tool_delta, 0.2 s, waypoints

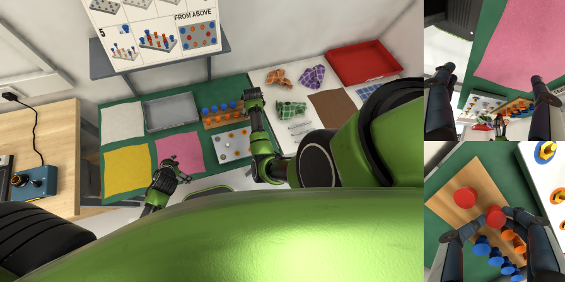R 198 877 527, -2 100 -6, -25 -6 -97, 23, tips 0 -19 144, 12 21 146, -12 21 146. L -149 848 182, 28 94 20, -58 0 82, 126, tips 0 75 145, 12 -74 147, -12 -74 147. Base. Head -15 69. Camera 1730, 0 93 36, 100 0 0

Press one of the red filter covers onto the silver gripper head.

R499507472500500500485t500527487i500476490m500476489 L500500500 B500500500
